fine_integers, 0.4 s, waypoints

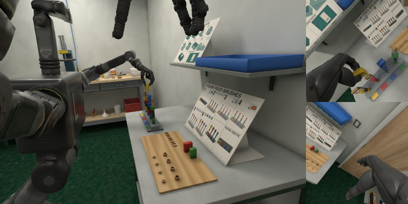R 324 -423 498, 0 0 -100, 100 -1 0, 96, tips 15 -12 123, 21 106 124, 4 106 125, -13 107 122, -28 104 102. L 453 425 259, -1 -1 -100, -97 25 0, 12, tips 14 -33 124, 23 -60 126, 5 -61 125, -10 -43 56, -22 -42 51. Base. Camera 255 -701 462, 19 94 -28, 97 -22 -7
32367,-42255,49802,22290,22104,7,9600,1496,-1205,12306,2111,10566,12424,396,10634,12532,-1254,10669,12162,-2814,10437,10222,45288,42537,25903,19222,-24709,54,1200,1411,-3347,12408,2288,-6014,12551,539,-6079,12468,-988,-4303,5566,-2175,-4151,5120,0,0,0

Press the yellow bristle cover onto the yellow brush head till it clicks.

32333,-42185,49835,22295,22108,2,9600,1492,-1200,12307,2113,10562,12425,393,10631,12533,-1256,10666,12164,-2816,10434,10224,44231,49991,25174,21098,-23122,-43,28,1766,-6343,11112,2059,-4346,11873,513,-4713,11802,-1010,-4247,5596,-2113,-4063,5196,1,-2,-1
